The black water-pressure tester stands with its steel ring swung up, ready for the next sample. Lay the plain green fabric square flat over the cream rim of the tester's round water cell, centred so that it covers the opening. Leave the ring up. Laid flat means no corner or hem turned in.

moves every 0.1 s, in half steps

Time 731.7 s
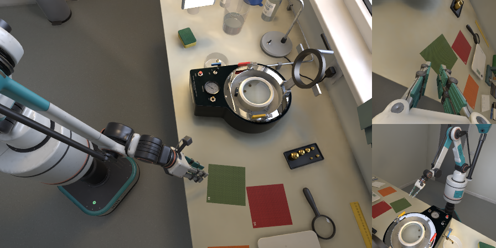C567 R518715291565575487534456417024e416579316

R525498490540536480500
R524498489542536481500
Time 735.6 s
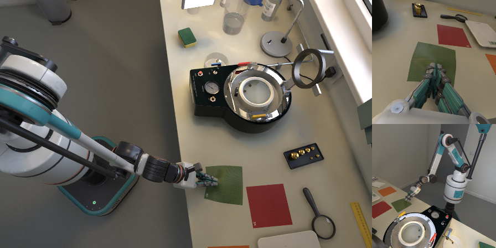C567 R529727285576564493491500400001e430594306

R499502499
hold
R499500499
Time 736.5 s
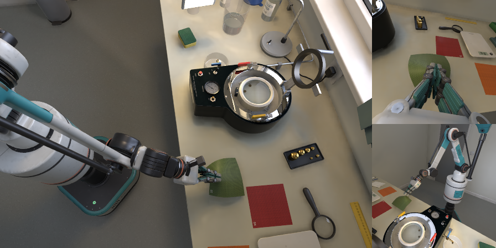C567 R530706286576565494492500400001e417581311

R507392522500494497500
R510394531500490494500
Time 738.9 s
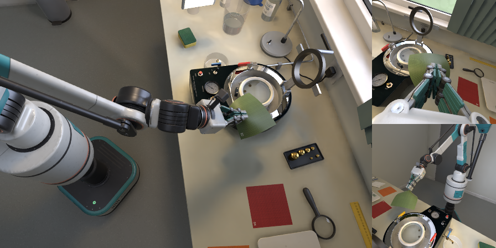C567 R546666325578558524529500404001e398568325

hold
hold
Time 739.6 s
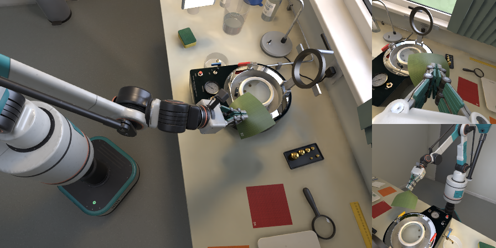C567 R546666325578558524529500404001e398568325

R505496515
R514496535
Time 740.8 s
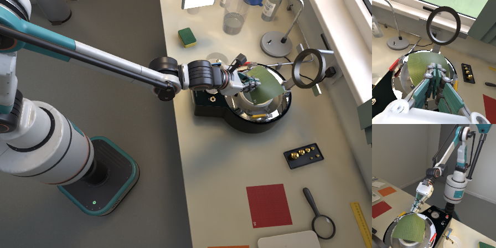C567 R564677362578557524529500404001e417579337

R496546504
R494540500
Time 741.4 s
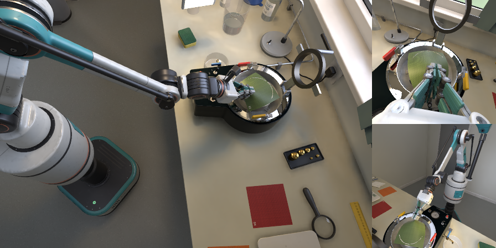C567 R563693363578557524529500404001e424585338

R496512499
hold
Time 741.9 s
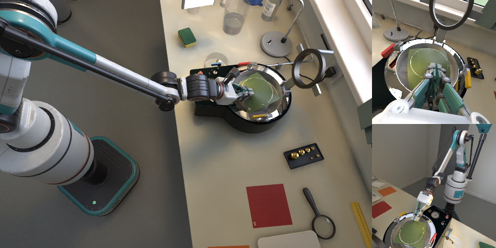C567 R563695362578558524529500404001e425586338

R497496500500500500540
R497496500500500500540
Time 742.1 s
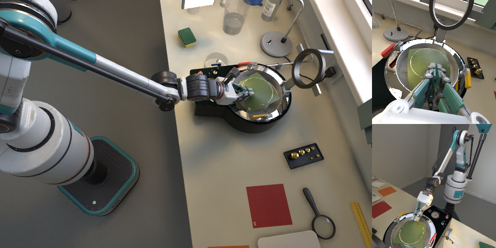C567 R563695362578558524529500404005e425586338

R496496499500500500540
R496496499500500500537
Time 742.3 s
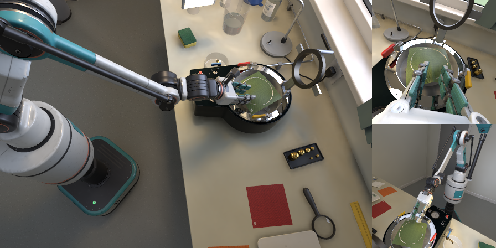C567 R563695362578558524529500404042e425586338

hold
hold
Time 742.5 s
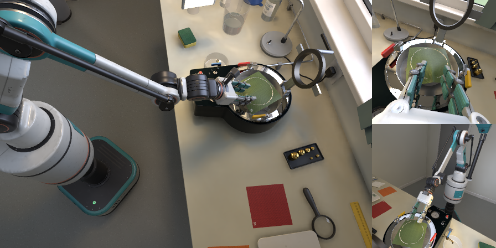C567 R563695362578558524529500404048e425585338

hold
hold
R497492500
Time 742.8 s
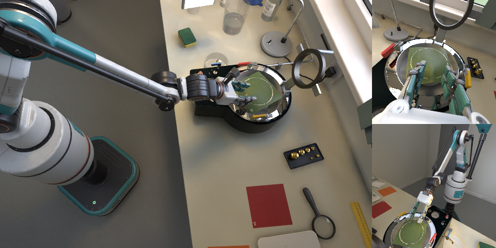C567 R563695362578558524529500404048e425585338

R493472499
R486450495
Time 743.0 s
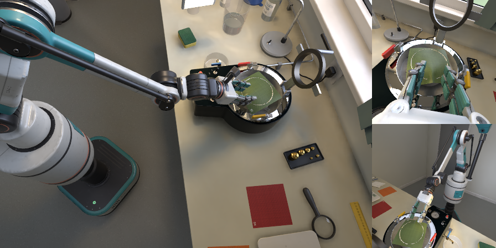C567 R563693362578558524529500404048e424584338

R476426491499500501500
R467412489499500504500
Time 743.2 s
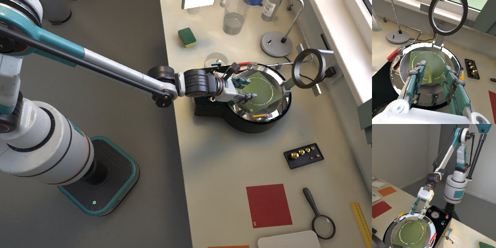C567 R561685362577559524529500404048e418580337

R457410488497500506500
R455418486499500504500
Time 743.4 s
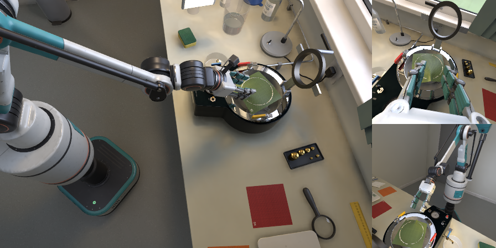C567 R557678361576560524529500404048e410574336

R463436488
R473458491500500500500
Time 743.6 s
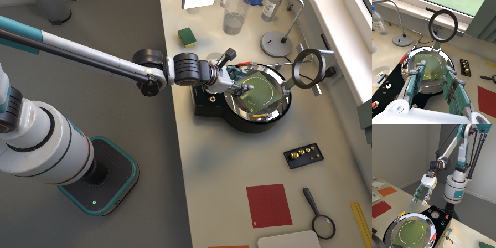C567 R552668359575562523529500404048e403571335

R486478495
hold
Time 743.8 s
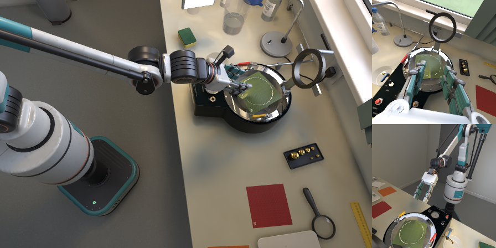C567 R550666359575562523529500404048e401569335

hold
hold
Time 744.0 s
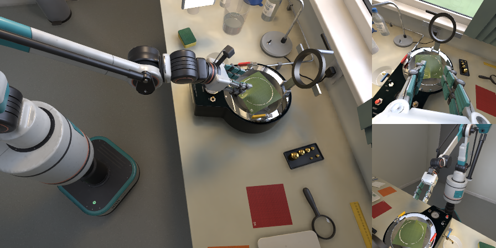C567 R551666359575562523529500404048e401569335

hold
hold
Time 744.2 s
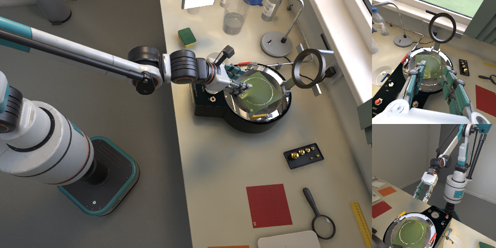C567 R551666359575562523529500404048e401569335

R496496499
hold
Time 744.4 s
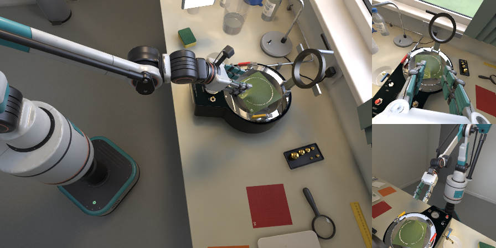C567 R550666358575562523529500404048e400569335

hold
hold
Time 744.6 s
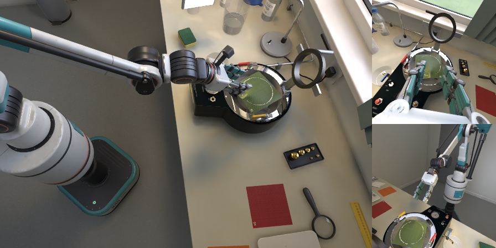C567 R550666358575562523529500404048e400569335

done
